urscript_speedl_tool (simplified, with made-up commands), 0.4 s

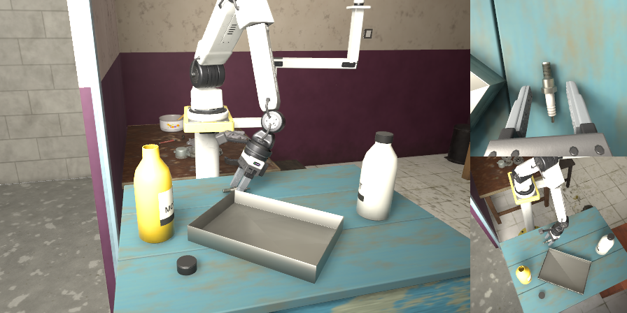R 8 388 841, -46 88 -11, -24 0 97, 40. Camera 405, 0 34 94, 100 -1 0

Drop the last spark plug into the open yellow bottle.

speedl(in_tool([0.000, 0.000, 0.000, 0.00, 0.00, 0.00]), a=5)
rq_move(253)
